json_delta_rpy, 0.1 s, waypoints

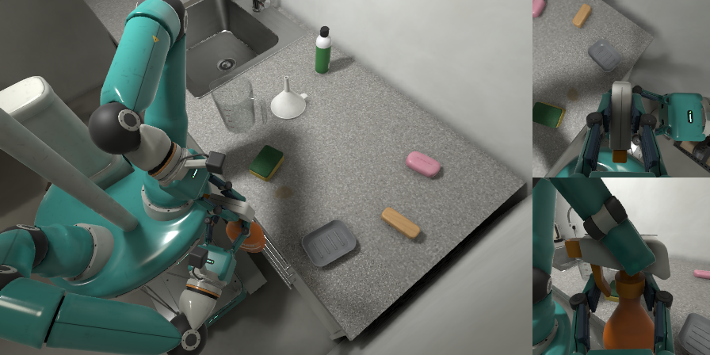R 343 243 221, -59 81 0, 81 59 1, 52. L 357 243 271, 47 34 -82, 58 -81 0, 24. Camera 612 198 788, -44 22 -87, 59 80 -10

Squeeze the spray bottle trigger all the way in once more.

{"right": {"position": {"x": -1.0, "y": 1.4, "z": 1.1}, "rotation": {"roll": -0.3, "pitch": 0.1, "yaw": -0.2}, "grip": 0.87}, "left": {"position": {"x": -0.3, "y": -1.8, "z": 1.3}, "rotation": {"roll": -0.4, "pitch": -0.2, "yaw": 0.1}, "grip": 0.00}}
